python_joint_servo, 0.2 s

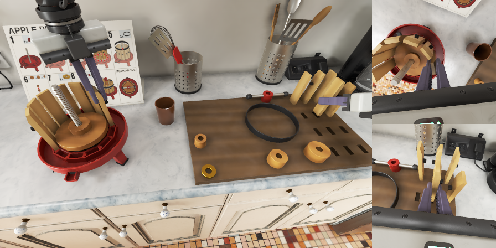R joints 22 45 7 91 53 -66 -11, 622 -474 82, 78 10 -62, 12 -99 0, 11. L joints 118 39 -110 85 -69 90 78, 514 234 177, 1 0 -100, 59 -81 1, 11. Torso joints 385. Base. Head 1 46. Camera 150 1 456, 69 1 -72, 1 -100 0
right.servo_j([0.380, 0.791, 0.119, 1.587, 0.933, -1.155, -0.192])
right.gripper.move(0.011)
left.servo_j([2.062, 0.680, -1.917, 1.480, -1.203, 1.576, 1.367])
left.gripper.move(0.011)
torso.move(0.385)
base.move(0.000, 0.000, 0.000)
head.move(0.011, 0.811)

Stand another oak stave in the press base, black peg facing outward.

right.servo_j([0.434, 0.811, 0.099, 1.659, 0.920, -1.236, -0.108])
right.gripper.move(0.000)
left.servo_j([2.065, 0.679, -1.916, 1.477, -1.201, 1.580, 1.366])
left.gripper.move(0.027)
head.move(0.010, 0.809)
